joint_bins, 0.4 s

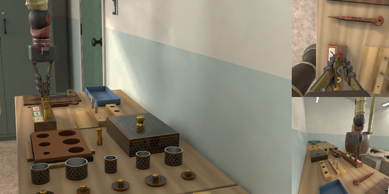R joints -51 26 39 101 1 15 -52, 324 363 108, -1 0 -100, 98 21 -1, 12. Torso joints 406. Camera 345 -1112 449, 25 94 -25, 97 -25 1

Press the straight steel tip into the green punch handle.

128 126 127 129 128 130 128 116 128
